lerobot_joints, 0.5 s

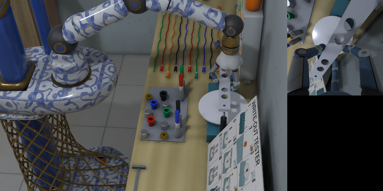R joints 1 54 -11 57 9 71 -7, 664 -62 171, -1 -1 -100, 100 -5 -1, 46, tips 0 -36 147, 24 15 145, -25 14 145. Torso joints 574. Base. Camera 544 -1331 1302, -11 72 -68, 99 8 -7
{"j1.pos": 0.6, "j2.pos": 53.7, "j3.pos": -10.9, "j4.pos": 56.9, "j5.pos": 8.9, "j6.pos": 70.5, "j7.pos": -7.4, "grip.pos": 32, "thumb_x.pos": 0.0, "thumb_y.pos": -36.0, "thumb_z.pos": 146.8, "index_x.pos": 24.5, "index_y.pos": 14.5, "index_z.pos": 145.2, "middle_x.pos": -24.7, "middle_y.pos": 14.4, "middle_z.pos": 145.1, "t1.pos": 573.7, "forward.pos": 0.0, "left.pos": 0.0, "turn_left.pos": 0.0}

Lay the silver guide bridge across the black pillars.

{"j1.pos": 0.6, "j2.pos": 55.0, "j3.pos": -10.6, "j4.pos": 57.8, "j5.pos": 9.1, "j6.pos": 68.0, "j7.pos": -7.4, "grip.pos": 22, "thumb_x.pos": 0.0, "thumb_y.pos": -19.9, "thumb_z.pos": 142.0, "index_x.pos": 20.3, "index_y.pos": 3.7, "index_z.pos": 142.1, "middle_x.pos": -20.6, "middle_y.pos": 3.6, "middle_z.pos": 142.1, "t1.pos": 573.8, "forward.pos": 0.0, "left.pos": 0.0, "turn_left.pos": 0.0}
